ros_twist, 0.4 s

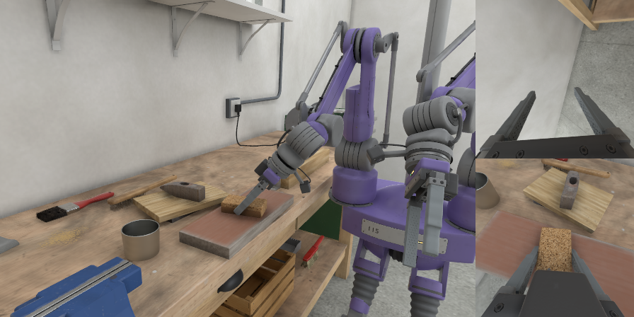R 382 -353 46, 16 -61 -78, -97 -26 0, 61. L 558 62 134, 68 8 -73, -69 -27 -67, 80. Camera 1052 70 389, -81 -53 -26, -55 83 1

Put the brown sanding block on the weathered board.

right_twist: {linear: {x: 0.000, y: 0.001, z: -0.001}, angular: {x: 0.00, y: 0.00, z: 0.00}}
right_gripper: {position: 0.080}
left_twist: {linear: {x: 0.000, y: 0.000, z: 0.000}, angular: {x: 0.00, y: 0.00, z: 0.00}}
left_gripper: {position: 0.080}
